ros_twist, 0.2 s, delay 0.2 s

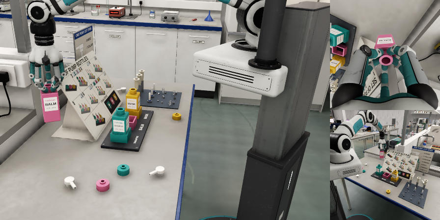R 575 480 248, 0 2 -100, 100 9 0, 24, tips 0 -19 146, 20 -7 146, 13 18 146, -12 16 146, -17 -5 145. Base. Camera -357 1007 633, 56 -71 -42, -77 -63 4

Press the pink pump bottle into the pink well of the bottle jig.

twist: {linear: {x: -0.035, y: -0.142, z: 0.154}, angular: {x: 0.06, y: 0.01, z: -0.27}}
gripper: {position: 0.010}
thumb: {thumb_x: 0.000, thumb_y: 0.000, thumb_z: 0.000}
index: {index_x: 0.000, index_y: 0.000, index_z: 0.000}
middle: {middle_x: 0.000, middle_y: 0.000, middle_z: 0.000}
ring: {ring_x: 0.000, ring_y: 0.000, ring_z: 0.000}
little: {little_x: 0.000, little_y: 0.000, little_z: 0.000}
cmd_vel: {linear: {x: 0.000, y: 0.000}, angular: {z: 0.00}}
